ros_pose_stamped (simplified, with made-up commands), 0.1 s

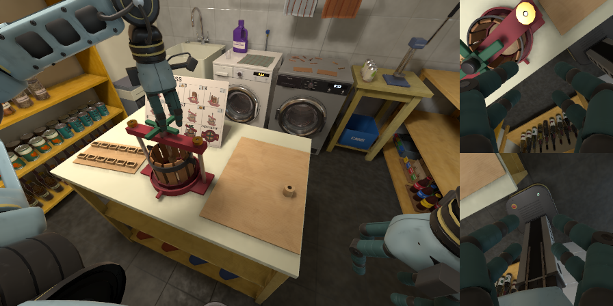R 272 -162 1116, -1 0 -100, -43 -90 1, 34, tips 19 -25 131, 19 25 131, -19 25 131, -19 -26 131. L 418 306 1189, 1 1 -100, -64 -77 -1, 37, tips 18 27 131, 19 -27 131, -19 -27 131, -19 27 131. Base. Head 21 44. Camera 129 30 1431, 66 26 -70, 36 -93 0
right_pose: {position: {x: 0.2725, y: -0.1616, z: 1.1161}, orientation: {x: 0.976, y: -0.219, z: -0.003, w: 0.003}}
right_gripper: {position: 0.0341}
right_thumb: {thumb_x: 0.0188, thumb_y: -0.0254, thumb_z: 0.1307}
right_index: {index_x: 0.0186, index_y: 0.0249, index_z: 0.1313}
right_middle: {middle_x: -0.0186, middle_y: 0.0254, middle_z: 0.1311}
right_ring: {ring_x: -0.0186, ring_y: -0.0256, ring_z: 0.1308}
left_pose: {position: {x: 0.4179, y: 0.3059, z: 1.1886}, orientation: {x: -0.940, y: 0.340, z: -0.002, w: 0.004}}
left_gripper: {position: 0.0373}
left_thumb: {thumb_x: 0.0185, thumb_y: 0.0267, thumb_z: 0.1308}
left_index: {index_x: 0.0186, index_y: -0.0268, index_z: 0.1312}
left_middle: {middle_x: -0.0186, middle_y: -0.0265, middle_z: 0.1312}
left_ring: {ring_x: -0.0186, ring_y: 0.0266, ring_z: 0.1308}
base: {forward: 0.0000, left: 0.0000, turn_left: 0.000}
head: {pan: 0.373, tilt: 0.775}

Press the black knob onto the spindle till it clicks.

right_pose: {position: {x: 0.2725, y: -0.1612, z: 1.1162}, orientation: {x: 0.976, y: -0.219, z: -0.003, w: 0.003}}
right_gripper: {position: 0.0343}
right_thumb: {thumb_x: 0.0189, thumb_y: -0.0254, thumb_z: 0.1307}
right_index: {index_x: 0.0186, index_y: 0.0252, index_z: 0.1306}
right_middle: {middle_x: -0.0186, middle_y: 0.0259, middle_z: 0.1310}
right_ring: {ring_x: -0.0186, ring_y: -0.0257, ring_z: 0.1308}
left_pose: {position: {x: 0.4148, y: 0.2988, z: 1.1899}, orientation: {x: -0.941, y: 0.340, z: 0.000, w: -0.001}}
left_gripper: {position: 0.0371}
left_thumb: {thumb_x: 0.0185, thumb_y: 0.0266, thumb_z: 0.1316}
left_index: {index_x: 0.0186, index_y: -0.0266, index_z: 0.1312}
left_ring: {ring_x: -0.0186, ring_y: 0.0260, ring_z: 0.1312}
base: {forward: -0.0001, left: 0.0001, turn_left: 0.000}
